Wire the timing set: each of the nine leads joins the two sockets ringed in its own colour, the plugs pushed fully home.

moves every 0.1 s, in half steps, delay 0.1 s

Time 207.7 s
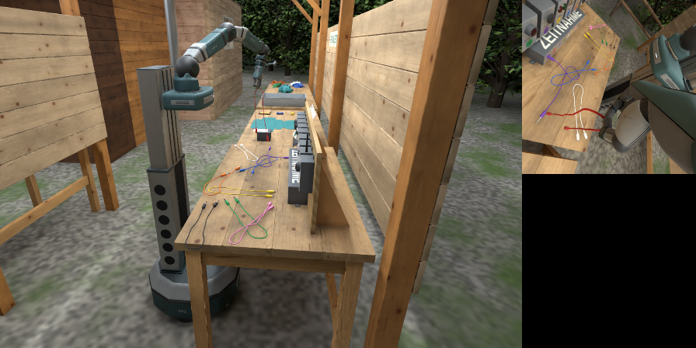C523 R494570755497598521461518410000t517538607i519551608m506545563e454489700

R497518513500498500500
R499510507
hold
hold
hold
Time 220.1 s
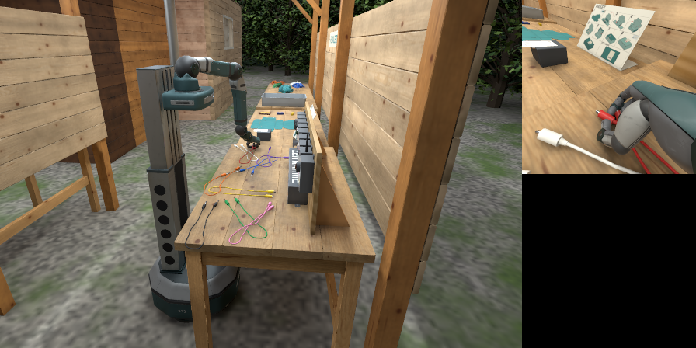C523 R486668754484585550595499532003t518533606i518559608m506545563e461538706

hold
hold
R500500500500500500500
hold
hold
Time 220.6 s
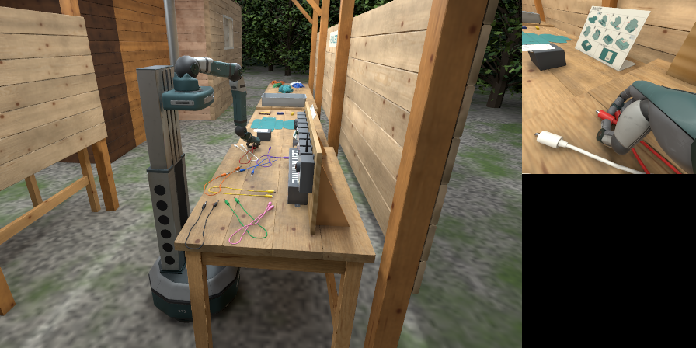C523 R486668754484585550595499532004t518533606i518559608m506545563e461538706

hold
R500500500500500500500
hold
hold
hold
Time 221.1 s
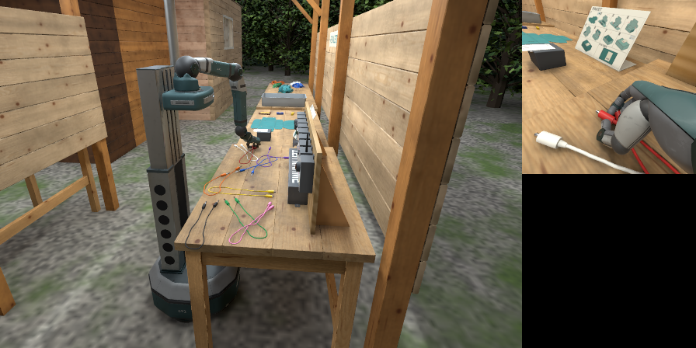C523 R486668754484585550595499532004t518533606i518559608m506545563e461538706

hold
R500500500
hold
hold
hold
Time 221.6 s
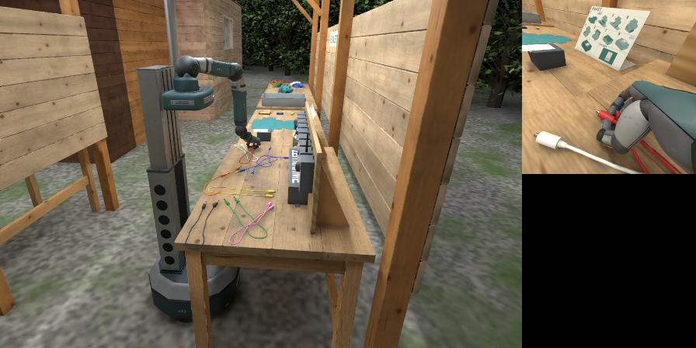C523 R486668754484585550595499532004t518533606i518559608m506545563e461538706

Rt500501500i501497499m500500501
Rt500501500i500499500m500500501
Rt500498500i500502500m500500499
Rt500497500i499503499m500500499
Rt500498500
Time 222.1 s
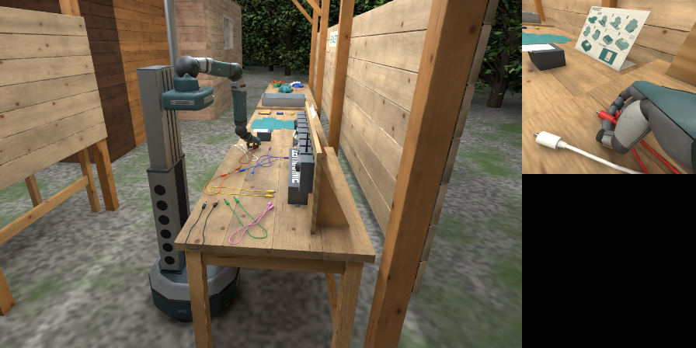C523 R486668754484585550595499532007t518531607i518561608m506545563e461538706

Ri500501500
R499502499497498500500t500501500
R497506497493494499500
R497508497489492498500
R497506497486490498500
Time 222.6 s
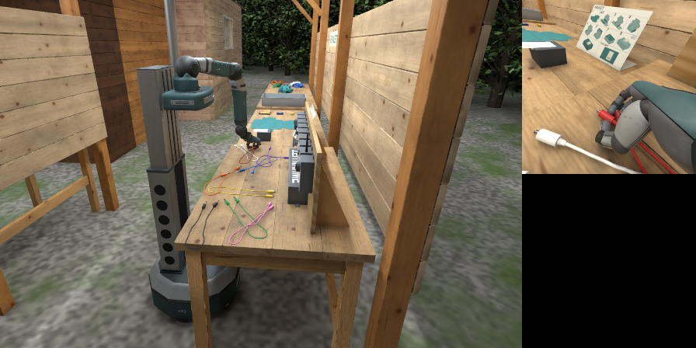C523 R486669754484587546594499535007t519531607i518562608m506545563e461538706

R497506497489490498500
R497506497493494499500
Rm500500501
Ri499500501
Rt499505500i500495501m500499512
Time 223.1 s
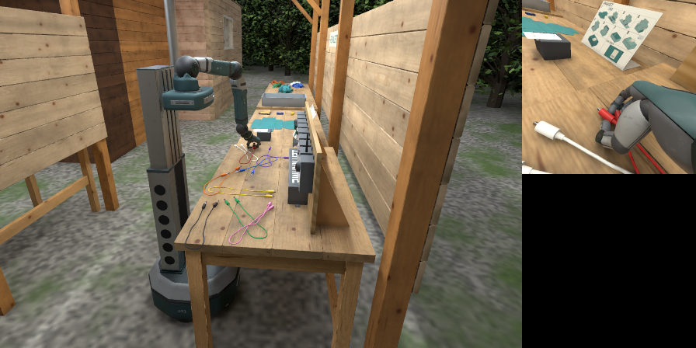C523 R486669753483590540592499539007t518531607i518562608m506545564e461536706

Ri500495500m500499511
R497504500t499501499i500499499
Rt500502498i501498497m500500502
Rt500504497i501495496m500500498
Rt501505497m500500497
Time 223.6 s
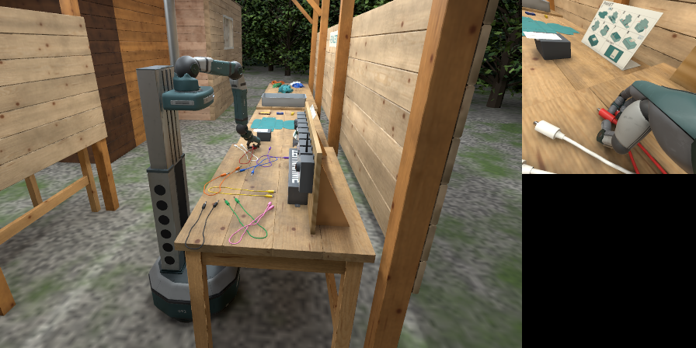C523 R486669753483590540592500539003t518533606i518560607m506543572e461536706

Rt501505498i501495498m500500497
Rm500500497
Rm500500497
Rm500500497
hold
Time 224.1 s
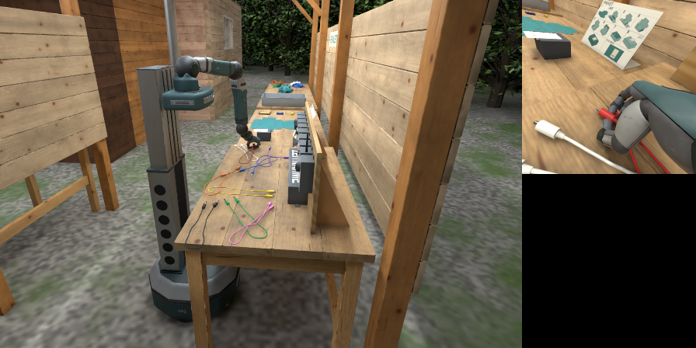C523 R486669753483590540592500539003t518534606i519560607m506544566e461536706

Rm500500497
hold
R499484501t501508496i501492496m500501498
R499458501t501511495i501490495
R500430500t501509496i501491496
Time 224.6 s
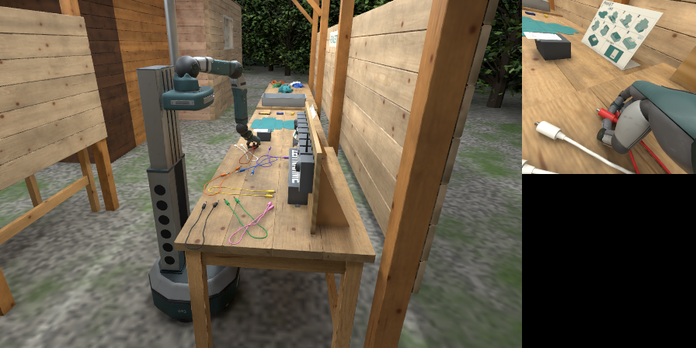C523 R486666753483590540592500539002t518535605i518559607m506544563e461533707

R502414494501502501500t501505498i501495498
R511424470502516510500t501504499
R524448433506536524500t501505498i501494497
R537474401508554534500t501507497i501493497
R544492384509564538500t501508496i501492496
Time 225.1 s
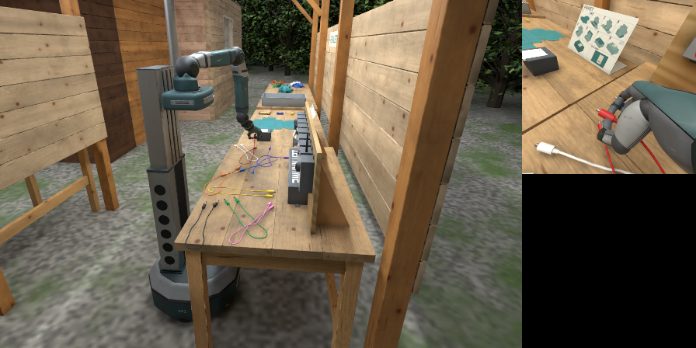C523 R490650742481586548598512518002t518535606i518559607m506545563e466515701

R545502377509570538500t502509496i502491496
R545504374509574538500t502510496i502490495
R545504374511576536500
R545504371512576535500t502511495i502489494
R546504373513578530500
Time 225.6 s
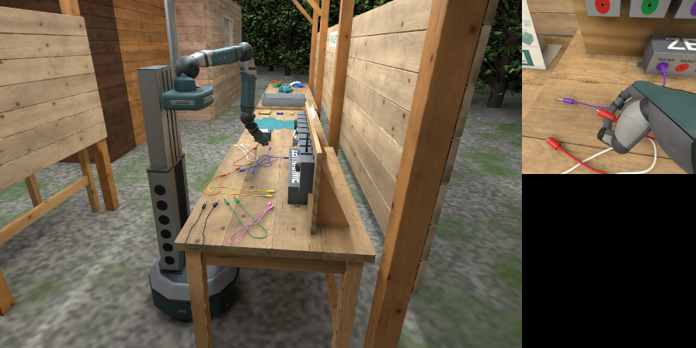C523 R502649709494574567577546456001t518535605i519558608m506545563e479511686

R545504374513580530500
R543504373512580529500
R543504373513582528500
R542504377513580525500
R541504384511576523500
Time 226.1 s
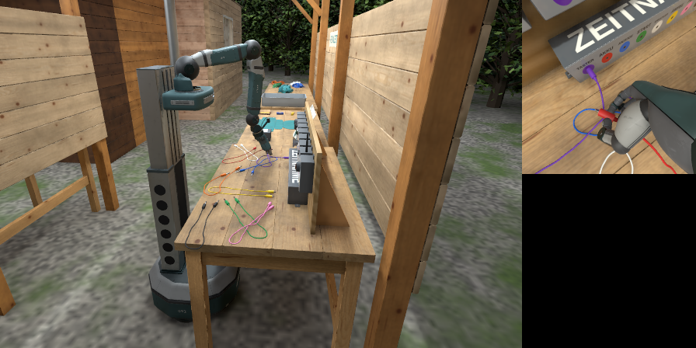C523 R514650678527568568519566427001t518535605i519558608m506545563e489509666

R543514407508560518500
R546528436503538511500
R545540465500520506500
R543542482
R529530491t502509497i501490495
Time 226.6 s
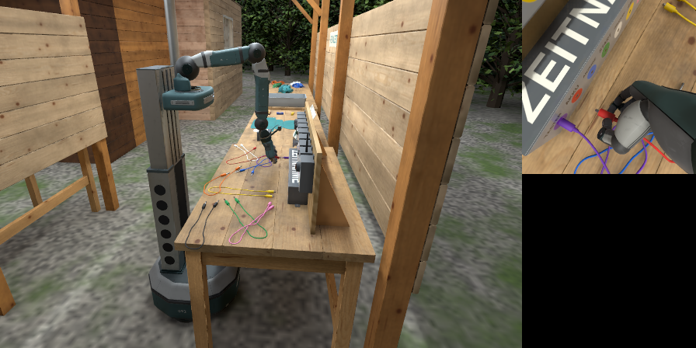C523 R525658667538569562495568427001t518535605i519558608m506545563e493515655

R514514494t501505499i500494497m500501499
Rt501504499
Ri501495498
hold
hold
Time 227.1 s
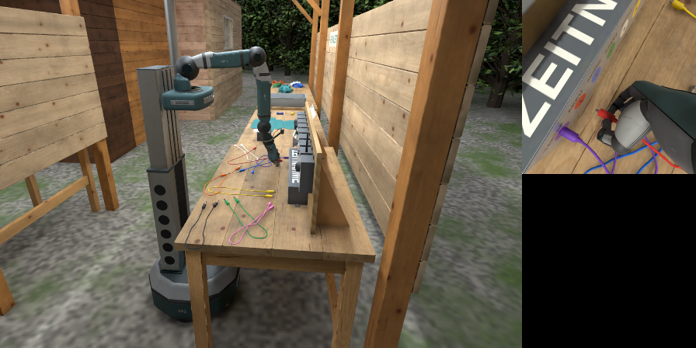C523 R526659666538569562495568427003t518534606i518559608m506546562e493517654

hold
hold
R501500499
hold
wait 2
R511502502500500503500
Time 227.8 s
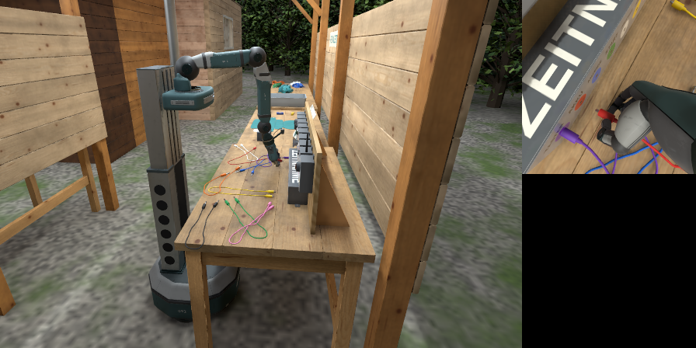C523 R526659666538569562495568427003t518534606i518559608m506546562e493517654

R523506501499500504500
R528508501499500504500
R528508501499502504500
R524506500
R517502499499500501500
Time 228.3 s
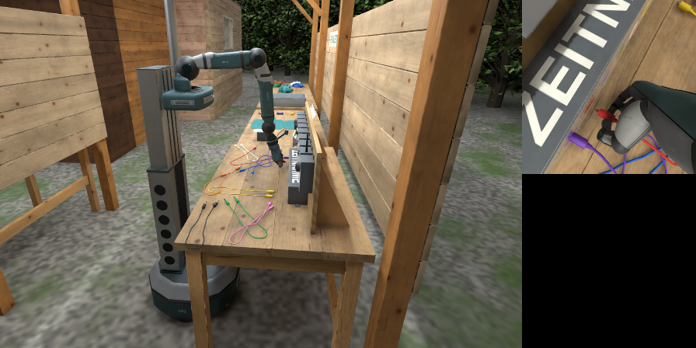C523 R532661667537570561492568427003t518534606i518559608m506546562e494519654

R510496498
R506492500
R500492497
R500494494
R501500493
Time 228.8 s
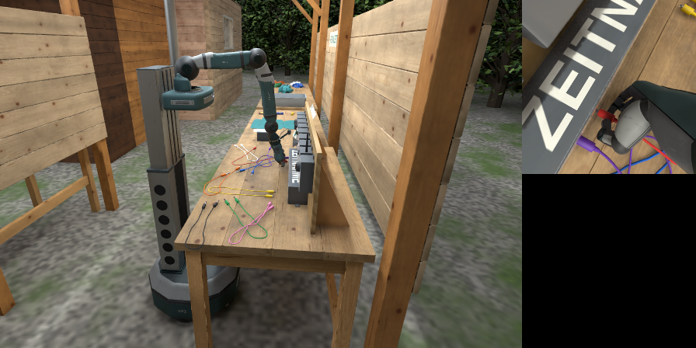C523 R534659666536571561493567426003t518534606i518559608m506546562e494518653

R501506496
R503506500
R504502504
R507498504
R509498502t502506497i501494496
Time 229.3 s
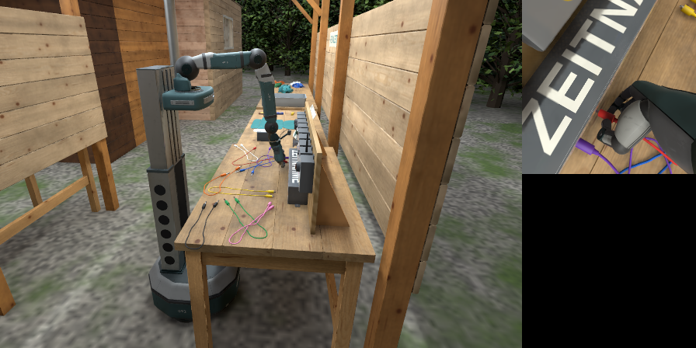C523 R534660666536571561493567426003t518534606i518559608m506546562e494519653

R507498501t502507497i501493496
Rt500509496i501491496
Rt500510495i502491495
Rt500511495i502489495
Rt501512494i502489494
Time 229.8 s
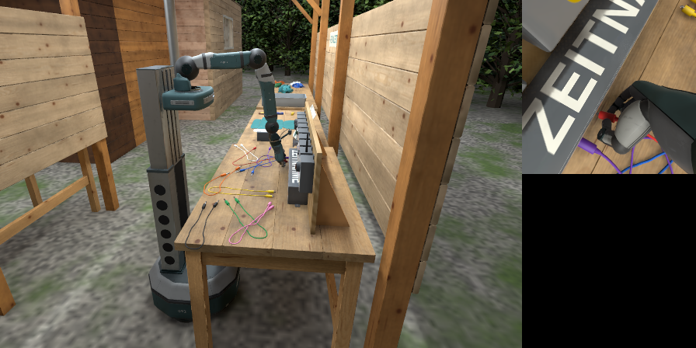C523 R535660666536571561492567426002t518535606i518558608m506546562e494519653

R497498500m500499501
R492498501
R489500501
R486502501t501508496i501492496
R486500501
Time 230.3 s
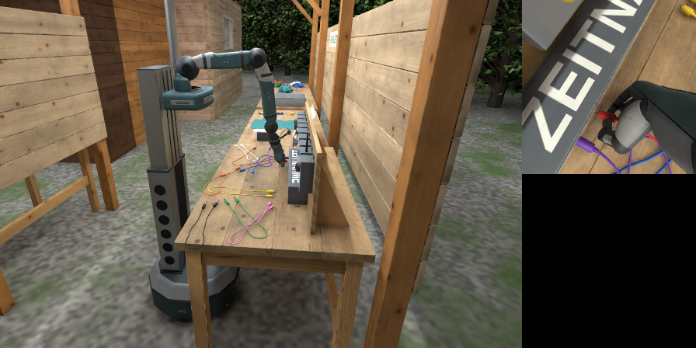C523 R533660666536571561493567426001t517535606i518558608m506545562e494518653

R486500501
R490500502
R496500502500500500500
hold
hold
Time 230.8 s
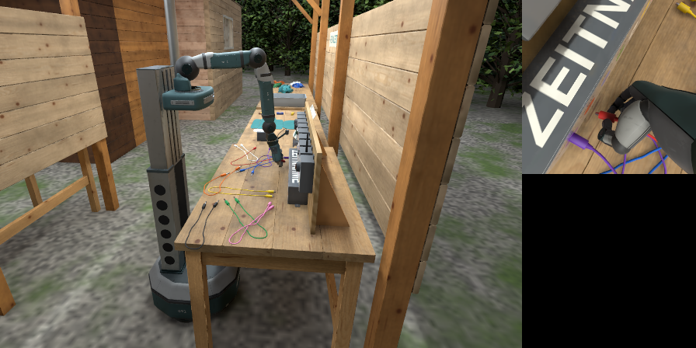C523 R531660667536570561493567427001t517535606i518558608m506545563e494518654

R503502500508516485500
R506506500517532472500
R504510501522538466500t501509496i502492496
R507508501522532469500t501508496
R508504499514520481500t501509496
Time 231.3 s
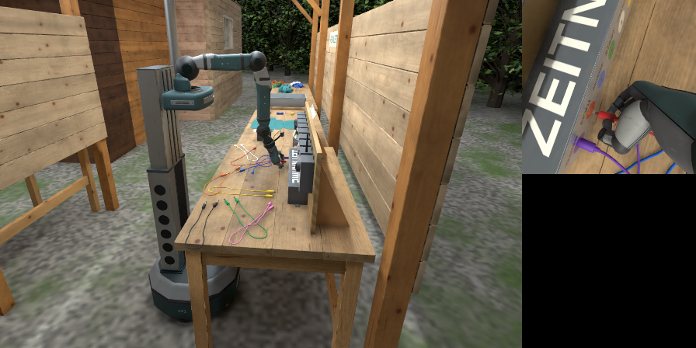C523 R533661667562552558492578438002t517535606i519558608m506545563e494524655

R513500498t501508496
R511494499
R504488498
R502484494
R502488491499500499500
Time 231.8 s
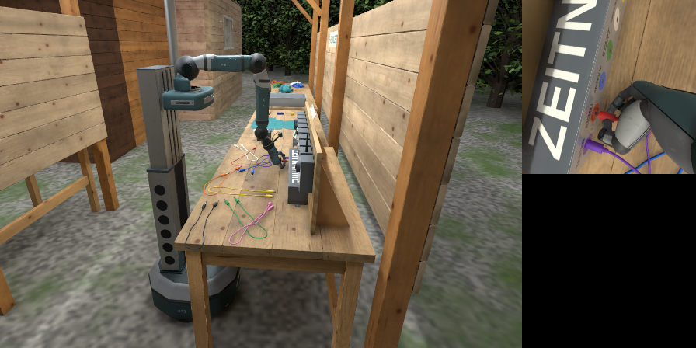C523 R535659666566549557492580440002t517535606i519558608m506545562e494523655

R502500494
R503508497t502510496i501491495
R504508501t502511495i501489494
R504504504t502512494i501489494
R507500504
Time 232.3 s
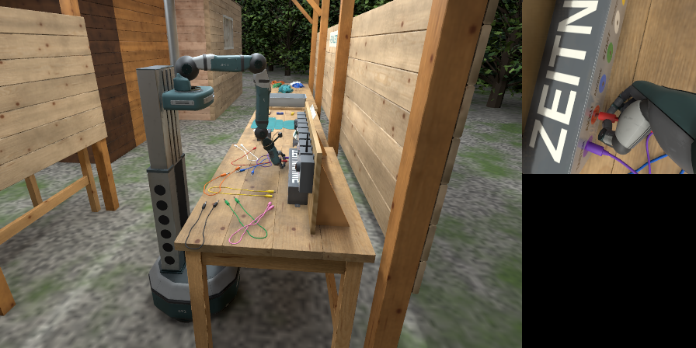C523 R535660666566549557493580440001t516535606i518557608m506545562e494524654

R509498502i502489494
R509498502500500500500
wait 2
Rt504518490i504484489m500500501
R504498501500498497500t504524484i505478484
Rt505525484
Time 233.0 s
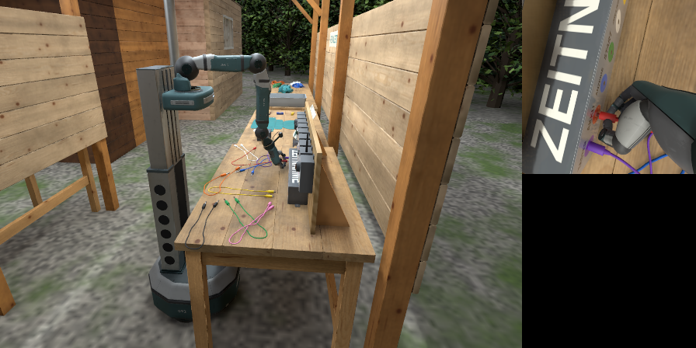C523 R536659666566549557493580440001t516535606i518557608m506545562e494524654

R507498501i505478483
R513496501
R520496502
R523494501
R526494501
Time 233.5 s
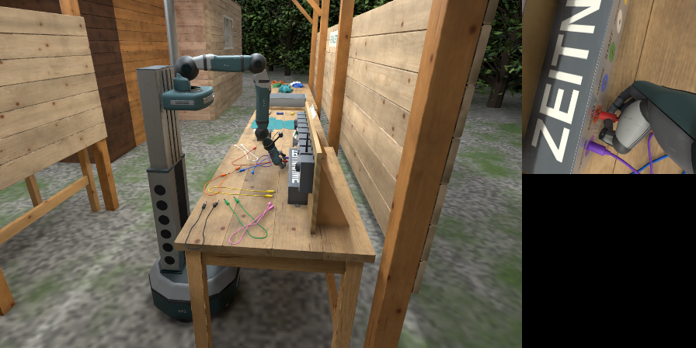C523 R537660666566549557494580440000t516537606i518558608m506545562e494524654

R526490501
R526490501
R526492504
R522496506
R519496503
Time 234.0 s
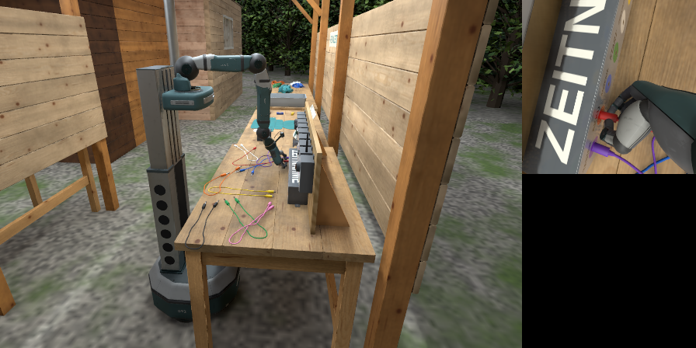C523 R538659666566549557493580440000t515537605i518558608m506545562e494524654

R517496499499498499500
hold
R517494502
hold
hold
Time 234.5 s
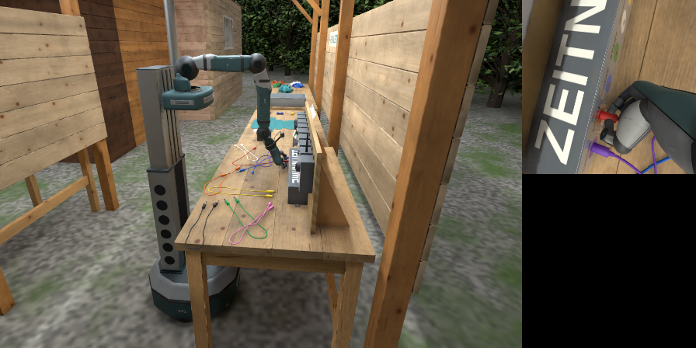C523 R538659666566549557493579439000t515537605i518558608m506545563e494524654

R513494503t506520487i505480486
R509496502t505517490i504482489
R503498500t505515491i504484490
R500500500t504512494i503488494
R500500500t501505498i501496498
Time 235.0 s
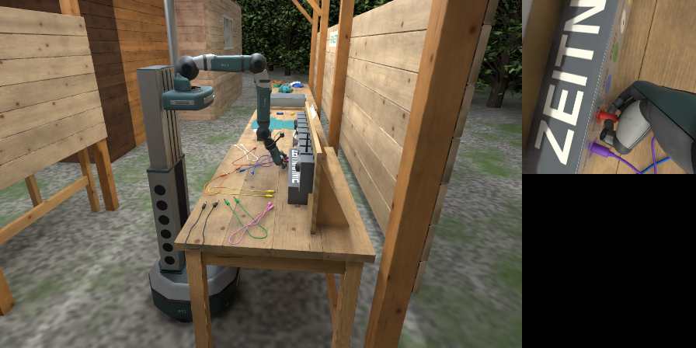C523 R538659666566549557494579439001t515536606i518558608m506545563e494525654

Rt499500500i499501500
Rt499498499i497503499
Rt500496499i499505499
Rt502495500i498506499m500499505
Rt503495500i498504500m500500506
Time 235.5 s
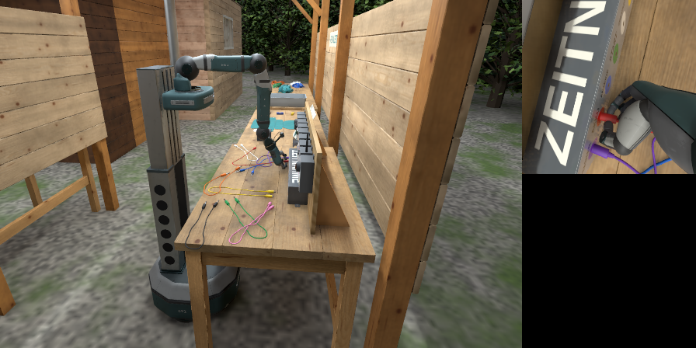C523 R538659665566549557494579439008t514531606i518563607m506544565e494524654

Rt503498500i499501500m500500506
Rt502500500m500500503
Rm500500503
Rm500500504
Rm500500505
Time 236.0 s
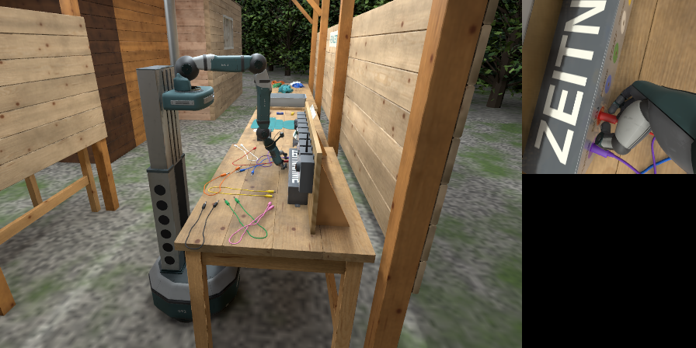C523 R538659666566549557494579439010t517529606i518565607m506544571e494524654

Rm500500505
Rm500500506
hold
R491498498
R473494495m499501504
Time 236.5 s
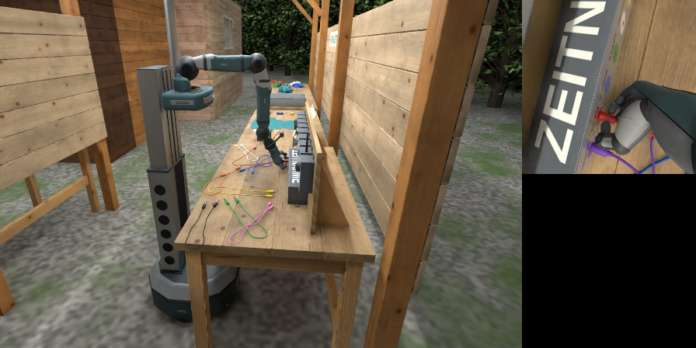C523 R536659665566549557494579439010t517529606i518565607m506543577e494524654

R453488493t500499500i500501500
R439478494500498500500m500500499
R442476496490482502500i500501500m500500497
R457478497472456507500
R471482493461434511500m500500498
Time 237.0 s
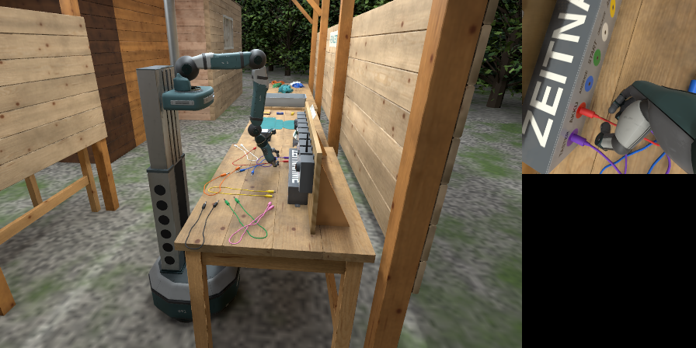C523 R524654664556555561502574432012t517528606i518566608m506544575e494517654

R478484491458424514500
R481486488461422516500
R485486490466420518500
R487488491468420517500
R488490492471418517500
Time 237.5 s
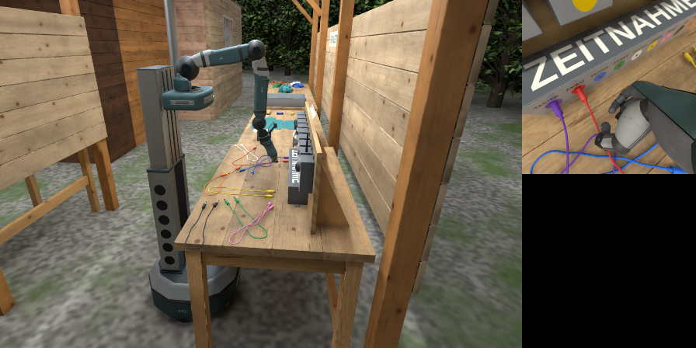C523 R516652661498582558548551429012t517528606i518566608m506544575e492508649

R487494497476416518500
R486500501478416518500
R482504503483414519500
R478504504486414519500
R477502501490414518500
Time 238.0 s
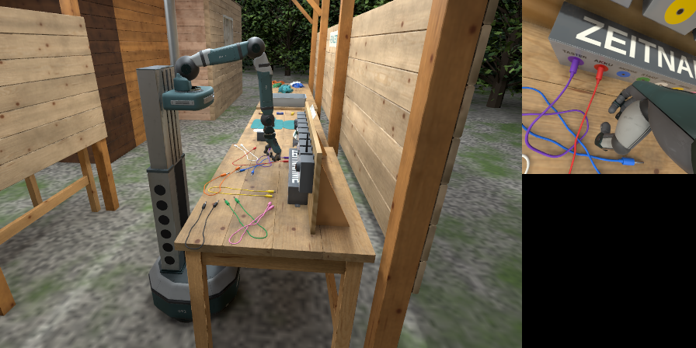C523 R510652660451584523579554471012t517528606i518566608m506544575e492506649

R477502499493414517500
R477502496494414519500
R478500494497414519500
R478500494500414518500
R478500491503414521500
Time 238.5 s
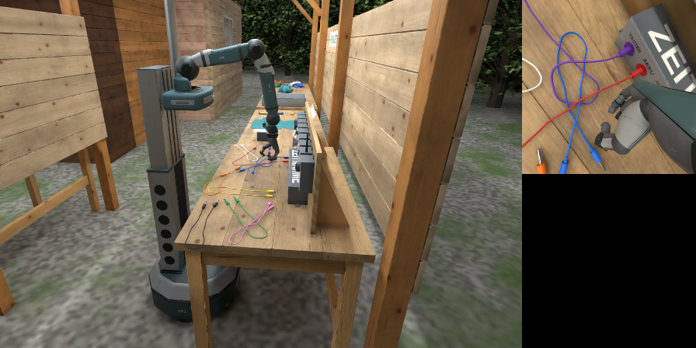C523 R504652657439575476569566530012t517528606i518566608m506544575e492509652

R481500491504414522500
R484500491507414522500
R484502491510416522500
R485502492513416522500
R487504494514416523500
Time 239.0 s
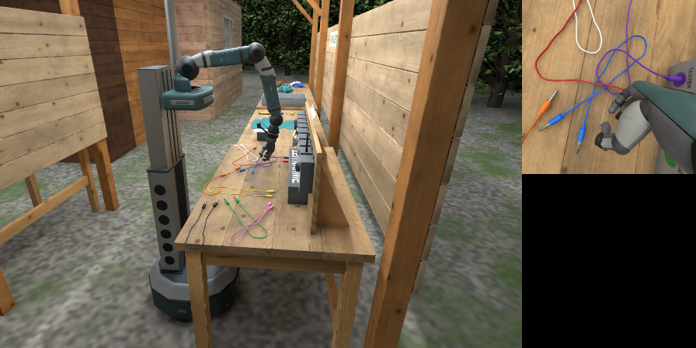C523 R500652653458568441515570570012t517528606i518566608m506544575e492513656

R486506495518416524500
R484508494520418526500
R481510494523420526500
R478510491526422528500
R478508489529422528500
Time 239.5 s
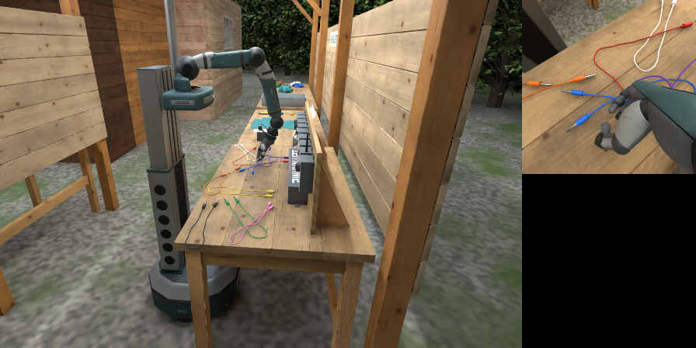C523 R497654651485574434454554571012t517528606i518566608m506544575e493518659

R477508487533424529500
R476508484534426531500
R478510483539428532500
R479510484542430532500
R482508487541440529500
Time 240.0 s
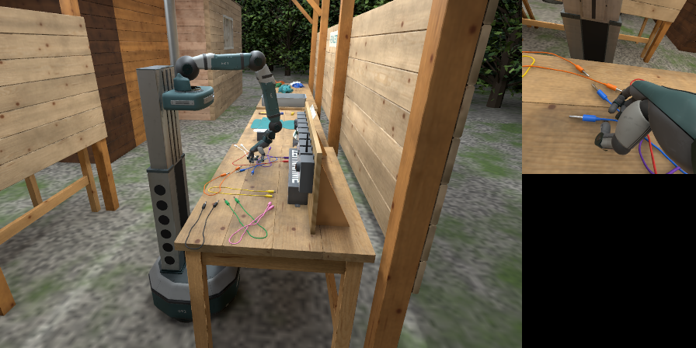C523 R492657648500590457408516535012t517528606i518566608m506544575e493522657

R487506488535452523500
R490504494524470516500
R494502498512486508500
hold
hold
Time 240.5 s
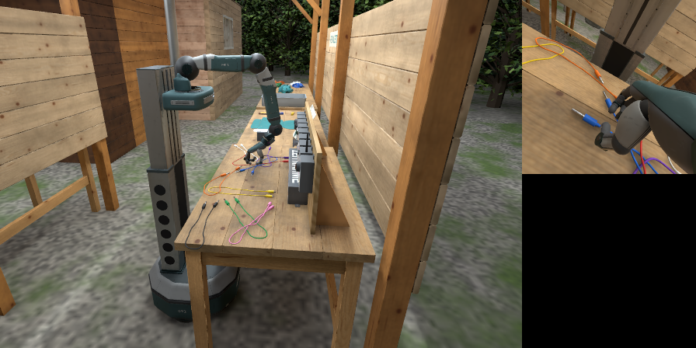C523 R490658647497597474401500513012t517528606i518566608m506544575e494524655

hold
hold
R498518487493510502500
R496536478489520503500
R494542473487522502500
R496538478490518502500
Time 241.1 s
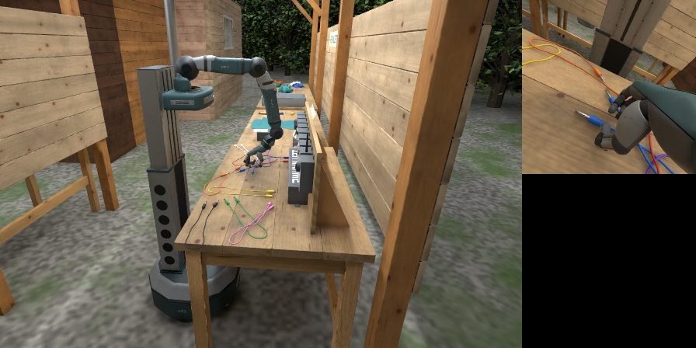C523 R489664643492595469403499524012t517528606i518566608m506544575e495531652

R498534487494510500500
R498528496
R500516500
hold
hold
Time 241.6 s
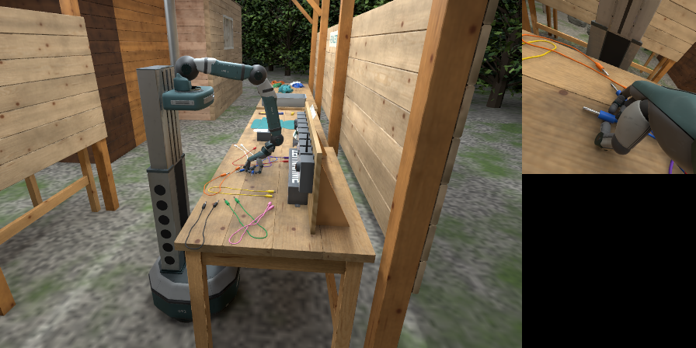C523 R488669642490594467404500528012t518528606i518566607m506544575e495537650

Rt500504501i500495501
hold
Rt500504500i501495500
Ri501495500
Rt500502500i501495500
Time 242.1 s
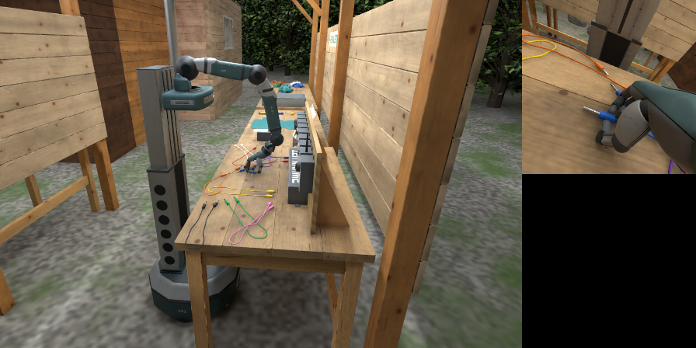C523 R488669642490594467404500528004t518532606i519560608m506543574e495537650

Rt499498500i500495500
Rt500499499i500499499
Rt500502498i500498498m500500497
Rt501505498i501497498
Rm500500497
